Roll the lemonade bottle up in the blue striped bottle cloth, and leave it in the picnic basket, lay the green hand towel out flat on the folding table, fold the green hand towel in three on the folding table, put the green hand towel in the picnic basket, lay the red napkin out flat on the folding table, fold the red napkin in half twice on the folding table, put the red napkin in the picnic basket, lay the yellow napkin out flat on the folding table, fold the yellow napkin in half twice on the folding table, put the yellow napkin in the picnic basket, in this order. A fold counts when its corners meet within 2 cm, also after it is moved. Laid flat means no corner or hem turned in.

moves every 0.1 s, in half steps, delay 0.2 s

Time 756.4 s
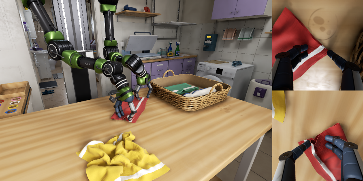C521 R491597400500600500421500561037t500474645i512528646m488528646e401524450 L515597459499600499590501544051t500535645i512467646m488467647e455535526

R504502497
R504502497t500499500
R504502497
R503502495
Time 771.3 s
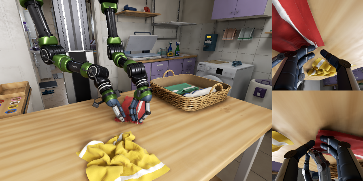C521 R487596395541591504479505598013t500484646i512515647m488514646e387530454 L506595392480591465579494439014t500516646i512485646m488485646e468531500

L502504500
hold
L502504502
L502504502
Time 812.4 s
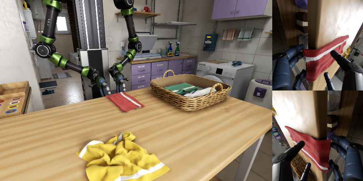C521 R455601472549570448462570560069t500456646i512542646m488542646e350528499 L479601486525570434538430440069t500544646i512458647m488458647e500528593

hold
hold
R502500500
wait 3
R500494500 L498494500
R500490500 L498488500
R498486500 L500484500
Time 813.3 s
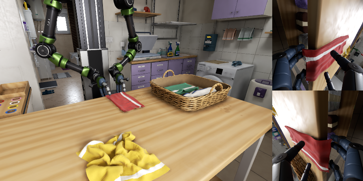C521 R456601472549570448462570560069t500456646i512542646m488542646e350528500 L479601486525570434538430440069t500544646i512458647m488458647e500528593

R498484502 L500484500
R498482502 L500484502
R500482502 L500482502
R500482500 L500482500
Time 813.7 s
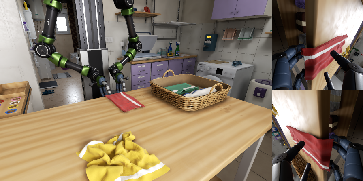C521 R456599472549570448462570560069t500456646i512542646m488542646e349528499 L479599486525571434538430440069t500544646i512458647m488458647e500528594

R500484500 L500482500
R500482500 L500482500
R500482500 L498482500
R500482500 L498484500
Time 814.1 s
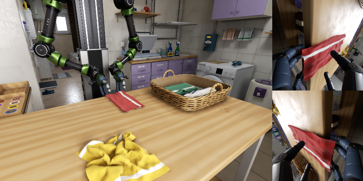C521 R456597472549570448462570560069t500456646i512542646m488542646e348527499 L479596486525570434538430440069t500544646i512458647m488458647e501527595

R500484500 L498484500
L500488502
R498494500
hold
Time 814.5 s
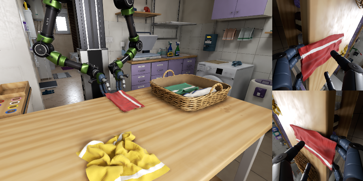C521 R456594472549570448462570560069t500456646i512542646m488542646e347527499 L479594486525571434538430440069t500544646i512458647m488458647e502527596

hold
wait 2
R499502504t500504500i500496500m500496500 L496504503t500496500i500504500m500504500
R497506509t500505500i500495500m500495500 L495506505t500495500i500505500m500505500
R498508511i500495500m500495500 L493508507t500495500i500505500
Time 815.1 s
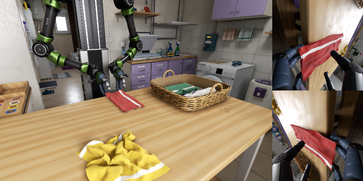C521 R456594471549570448462570560069t500456646i512542646m488542646e346527499 L479593486525570434538430440069t500544646i512458647m488458647e502527596

R497506509t500505500i500495500m500495500 L493506507t500495500i500505500m500505500
R497506507t500505500i500495500m500495500 L495506507t500495500i500505500m500505500
R495506507t500505500i500495500m500495500 L495506507t500495500i500505500m500505500
R495506507t500505500i500495500m500495500 L497506507t500495500i500505500m500505500
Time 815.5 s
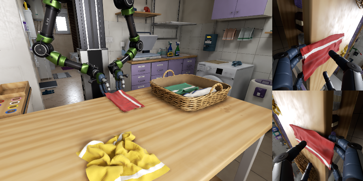C521 R455595473549570448462570560057t500462646i512537646m488537647e347527498 L478594487525570434538430440058t500538646i512463647m488463647e503527595

R495504507t500505500i500495500m500495500 L497504507t500495500i500505500m500505500
R497504507t500505500i500495500m500495500 L497504507t500495500i500505500m500506500
R497504507t500505500i500495500m500495500 L497504507t500495500i500505500m500506500
R497504507t500505500i500495500m500495500 L495504507t500495500i500505500m500506500
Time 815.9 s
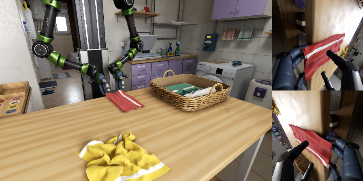C521 R455595474549570448462570560046t500468646i512531646m488531647e347527497 L477595488525570434538430440046t500532646i512469647m488469647e504527595

R497504507t500505500i500495500m500495500 L495504507t500495500i500505500m500506500
R497504507t500506500i500495500m500495500 L495504505t500495500i500505500m500506500
R497504505t500506500i500495500m500495500 L497504505t500495500i500505500m500506500
R495504505t500506500i500496500m500495500 L497504505t500495500i500505500m500506500
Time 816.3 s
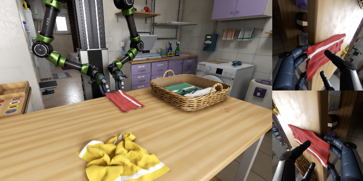C521 R454596475549570448462570560035t500474646i512525646m488526647e348527496 L477596489525570434538430440034t500526646i512474647m488476647e505527594

R495504505t500506500i500496500m500495500 L497504507t500495500i500505500m500506500
R495504507t500506500i500496500m500495500 L497504507t500495500i500505500m500506500
R497504507t500506500i500496500m500495500 L497504507t500495500i500505500m500506500
R497504507t500506500i500496500m500495500 L497504507t500495500i500505500m500506500
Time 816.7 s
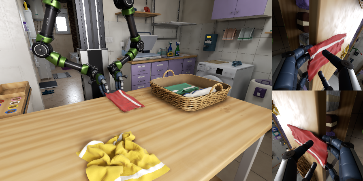C521 R454597475549570448462570560022t500481646i512520646m488520647e348527495 L476597490525570434538430440022t500520646i512480647m488482647e505527593

R497504507t500506500i500496500m500495500 L495504507t500495500i500505500m500506500
R497504507t500506500i500496500m500495500 L495504507t500495500i500505500m500506500
R497504507t500506500i500496500m500495500 L495504505t500495500i500505500m500506500
R497504507t500506500i500496500m500495500 L497506505t500495500i500505500m500506499
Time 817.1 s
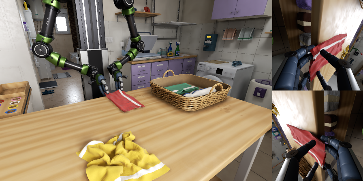C521 R453598476549570448462570560010t500488646i512516646m488514647e348527494 L476598491525570434538430440010t500514646i512486647m488489647e506527592

R495504505t500506500i500495500m500495500 L497504505t500495500i500505500m500507499
R497504505t500506500m500495500 L497504505t500495500i500505500m500506500
Ri500495500m500494500 Lt500494500i500505500m500505500
Rt500504499i500495500m500493499 Lt500493499i500506499
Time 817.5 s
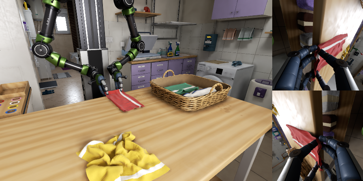C521 R453598477549570448462570560000t500494646i512511647m488509647e349527493 L475598491525570434538430440000t500509646i512491647m488495647e507527591

Rt500503499i500494500m500492499 Lt500495499i500506500
Ri500493499m500492498 Lt500498498i500507499
Ri500492498m500496498 Lt500491496i500506497m500509496
Rt500504498i500491498 Lt500484493i500510495m500513494
Rt500508497i500495498m500493497 Lt500480490i500512493m500516492
Rt500513494i500491496m500488495
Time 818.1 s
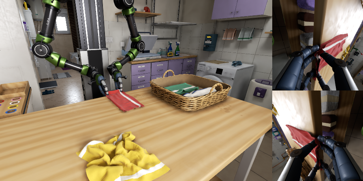C521 R452599477549570448462570560000t500493647i512508648m488508649e349527492 L475599492525570434538430440000t500508647i512495648m488496648e507527591

Rt500519490i500487493m500484493
Rt500520490i500486493m500483493
Rt500519490
hold
Rm500484492
hold
L500498502
R500494500 L500494500
R500488498 L502488500
R502482498502500502500 L502482498502500502500
R501476496 L504476497
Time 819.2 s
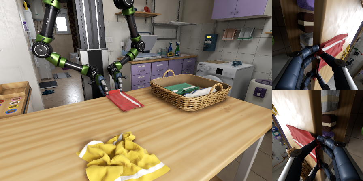C521 R453598477549570448462570560000t500494647i512507648m488507648e349527492 L475598492525570434538430440000t500507646i512495647m488496648e507527591

R503470491507500505500 L505470493507500505500
R506464487512500508500 L508464488512500508500
R510458484516500510500 L512458484516500510500
R513454480518500509500 L513452482516500510500
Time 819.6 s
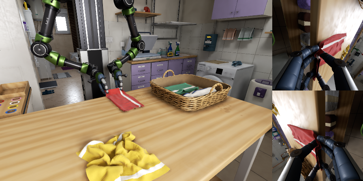C521 R453595476548572450461568562000t500495647i512507647m488507648e347526493 L475595491524572435539432438000t500507646i512495647m488496648e507526593

R514450477518500511500 L514448477518500511500
R516446473520500513500 L518446475520500513500
R517442471523500514500 L519442470523500514500
R519438466523500514500 L521438466523500514500
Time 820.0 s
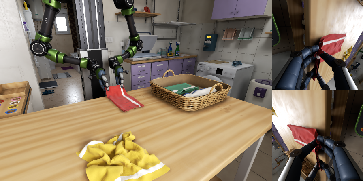C521 R455588474543580457457559568000t500495647i512507647m488507648e343525499 L477588488520580443543441432000t500507646i512495647m488496648e503525599

R522436462525500514500 L522436464523500516500
R524438460525500514500 L526438461523500516500
R527444457527500516500 L527444457525500516500
R529450455527500516500 L531448452527500516500
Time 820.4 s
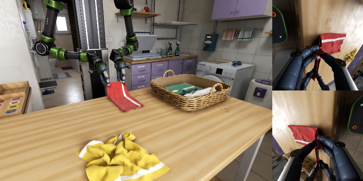C521 R458579469536588468453546575000t500495647i512507647m488507648e344526509 L480579483513588454547454425000t500507646i512495647m488496648e494526603

R532454450529500517500 L532454450529500517500
R534458446529498517500 L534458446530502519500
R535462442530498519500 L535462443530502519500
R537466439530498519500 L537466441530502519500
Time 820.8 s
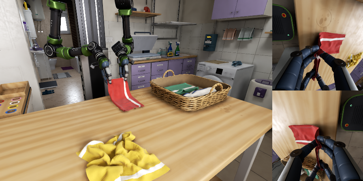C521 R462571462528594482450530581000t500495647i512507647m488507648e355530516 L485571476505594467551470420000t500507646i512495647m488496648e484530596

R537472439530498519500 L539472441530502519500
R539478441532498519500 L539476439532500519500
R537486441530500519500 L539486441530500519500
R537496441530500519500 L537494441529500517500
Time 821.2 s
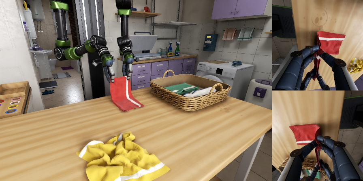C521 R468567453518598498448511584000t500495647i512507647m488506648e374535512 L490567467494598483553489416000t500507646i512495647m488496648e479535578

R535506442527500518500 L537508443527500518500
R535518442527500518500 L535518443527500516500
R533526444527500516500 L536526445527500516500
R534532446527500516500 L536532445527500516500
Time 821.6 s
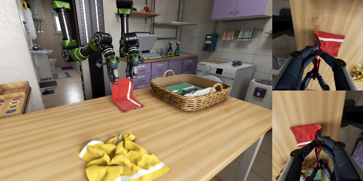C521 R474567444508599514447492584000t500495647i512507647m488506648e391535501 L496567458484599499553508415000t500507646i512495647m488496648e480535557

R530536448525500516500 L532536448527500516500
R529538453525500516500 L531538452525500516500
R525538457520500513500 L528536459520500513500
R522538462518500511500 L524536464516500512500
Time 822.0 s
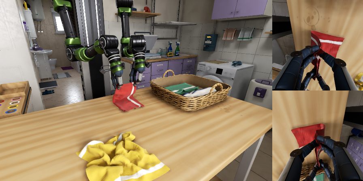C521 R479572435499596529449475582000t500495647i512507647m488506648e404532490 L501572449475596514551525418000t500507646i512495647m488496648e485532540

R521538466514500510500 L523538468513500508500
R519540468512500508500 L521540470513500508500
R517542471512500508500 L520544472513500508500
R514544473511500506500 L516544475512500508500
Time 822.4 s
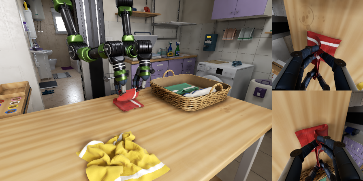C521 R483578429492592539450463579000t500495647i512507647m488506648e413528480 L505578443469592524549537421000t500507646i512495647m488496648e489528528

R509532482509500505500 L512532484
L505518493504498501500
hold
hold
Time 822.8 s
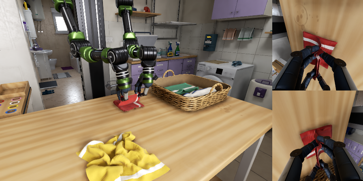C521 R485585425489589545452456576000t500495647i512507647m488506648e419523474 L507584439465589529547544423000t500507646i512495647m488496648e493523520

hold
L500498502
hold
R500502500 L502500500
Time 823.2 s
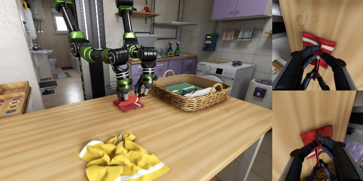C521 R485585425489589545452456576000t500495647i512507647m488506648e420523473 L507585439465589530548544424000t500507646i512495647m488496648e493523519

R501508496500500502500 L503508495500500502500
R503516493503500504500 L505516493503500504500
R506522489505500503500 L507522491505500503500
R506526489505500503500 L508524488507500503500
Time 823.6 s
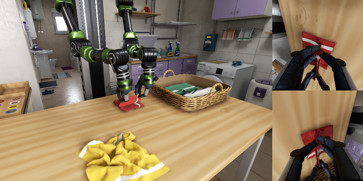C521 R485586425488588545452455575000t500495647i512507647m488506648e420523473 L508586439465589530548545424000t500507646i512495647m488496648e493523519

R506524489505500503500 L507522491507500503500
R505522491 L507520491
R503518493502500502500 L505518495502500502500
R501516496 L504516497502500502500
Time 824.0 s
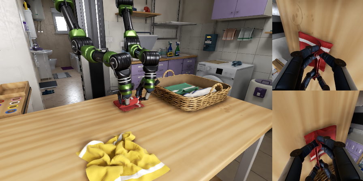C521 R487590423486587548453452574000t500495647i512507647m488506648e424520469 L509590437463587533546548426000t500507646i512495647m488496648e495520514

R501514496502500502500 L504514497
R502512498 L503512495
R500510498
L500504500500500500500
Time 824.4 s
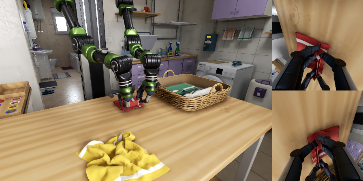C521 R487592422486586549454450573000t500495647i512507647m488506648e426517466 L510592436462586534546550426000t500507646i512495647m488496648e496517511

L500500502
R498498502
hold
R498498502
hold
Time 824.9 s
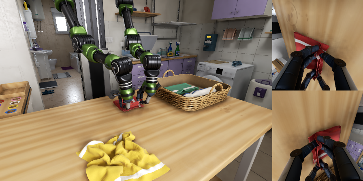C521 R488593421485586550454450573000t500495647i512507647m488506648e427516465 L510593436462586535546550427000t500507646i512495647m488496648e497516510

Rt500518490 Lm500515492
Rt500509494i500495496m500493496 Lt500491495i500504497m500506496
Rt500490498i500510499m500509499 Lt500509498i500488499m500489498
Rt500478499i500520500m500520499 Lt500518499i500478500m500483499
Rt500476500i500522501m500523500 Lt500524500i500476501m500477499
Rt500483500i500515500m500516500 Lt500517501i500484501
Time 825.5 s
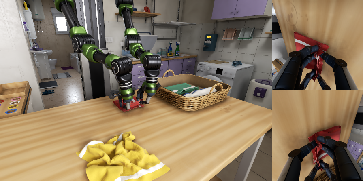C521 R487593421485586550454450573001t500491645i512510646m488509647e427516465 L510593436462586535546550427000t500509645i512491645m488492646e497516510

Rt500493500 Lt500508500i500493500m500490500
Ri500502500m500502500 Lt500502500i500499500
hold
R498496502 L498496502
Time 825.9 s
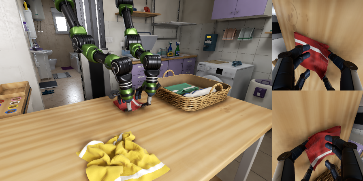C521 R487593421485586549454450573040t500470645i512528647m488528647e427516465 L510593436462586535546550427040t500529645i512472647m488472647e497516510

R500494502 L498494500
hold
R500492502 L498492500
R498492500498500498500 L500492502498500498500
R498492500 L500492502
R498494502 L498492502
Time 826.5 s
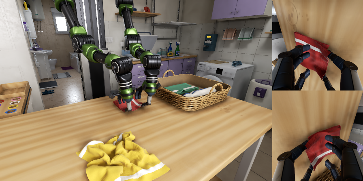C521 R488593421485586549454450573040t500470645i512528647m488528647e427516465 L510593435462586535546550427040t500529645i512472647m488472647e497516510

R500492502 L498492502
R500492502 L498494502
L500494502
hold
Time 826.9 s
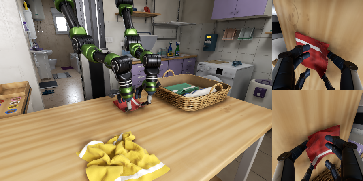C521 R488592421486586549453451574040t500470645i512528647m488528647e426517466 L510592435463586534546549426040t500529645i512472647m488472647e496517510

R498496502
hold
hold
hold
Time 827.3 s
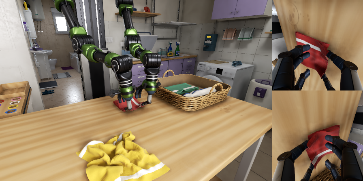C521 R488591421486586549453451574040t500470645i512528647m488528647e426517466 L510591435463586534546549426040t500529645i512472647m488472647e497517510

hold
L498498502
R496498503 L499496504
R496496503
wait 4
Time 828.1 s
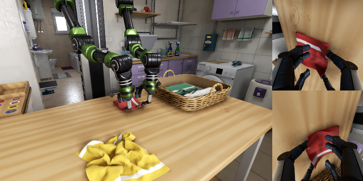C521 R488591421486586549453451574040t500470645i512528647m488528647e426517466 L510591435463586534546549426040t500529645i512472647m488472647e496517511

R504498497496500499500 L501498496496500499500
R507498491493500497500 L507498491493500497500
R508498488491500495500 L508498487493500495500
R508498487493500495500 L508498487493500495500
R506498489493500495500 L508498488493500495500
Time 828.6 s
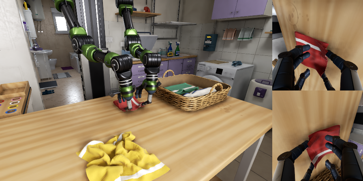C521 R488591420487587547453453575040t500470645i512528647m488528647e426517466 L511591434463587532547547425040t500529645i512472647m488472647e496517511

R504498489491500495500 L507498491491500495500
R503496493489500494500 L503496495489500494500
R502494498487500492500 L502494498487500492500
R500486502486500490500 L498486500484500490500
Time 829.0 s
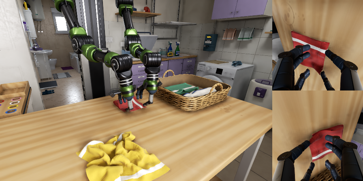C521 R490591418489589543452457576040t500470645i512528647m488528647e426517467 L512591432466589529548543423040t500529645i512472647m488472647e497517511

R500476502484500488500 L498476502484500488500
R499466504482500489500 L499466504482500489500
R498460502482500489500 L499460504482500489500
R496468503487500492500 L498468502487500492500
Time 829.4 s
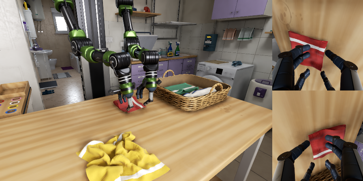C521 R490589417494593536450466580040t500470645i512528647m488528647e423521470 L512589432470593521550534420040t500529645i512472647m488472647e495521516

L498480502
R498492502
hold
hold
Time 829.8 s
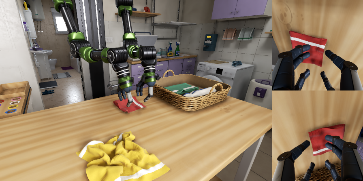C521 R490585417498596529449474582040t500470645i512528647m488528647e419524475 L512584432474596515551526418040t500529645i512472647m488472647e492524521

hold
R482496491500504500500 L482498491
R464494478500508500500 L466496481
R448492466500512500500 L452496469
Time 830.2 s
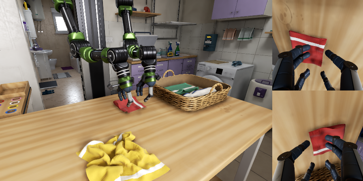C521 R490584417498596529449474582040t500470645i512528647m488528647e419524475 L513584432474596515551526418040t500529645i512472647m488472647e492524521

R441492463502512500500 L448496466
R439492461502512500500 L445496464
R441492463500512500500 L445494464
R441492463500514500500 L448494466502500502500
